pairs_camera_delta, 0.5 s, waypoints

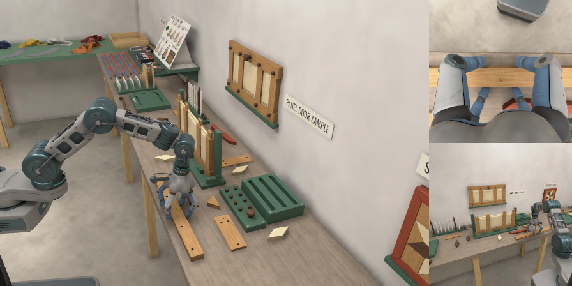R -145 243 1322, -17 89 42, 37 -34 86, 84, tips 0 -52 157, 52 0 157, 0 51 157, -52 0 157. Base. Camera 888, 2 -87 -49

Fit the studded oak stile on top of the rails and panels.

position x=+0 y=+4 z=+2 rotation rx=+0.0 ry=+0.1 rz=-0.1 grip=-9 thumb thumb_x=+0 thumb_y=+5 thumb_z=+0 index index_x=-5 index_y=+0 index_z=+0 middle middle_x=+0 middle_y=-5 middle_z=+0 ring ring_x=+5 ring_y=+0 ring_z=+0 | base forward=+0 left=+0 turn_left=+0.0
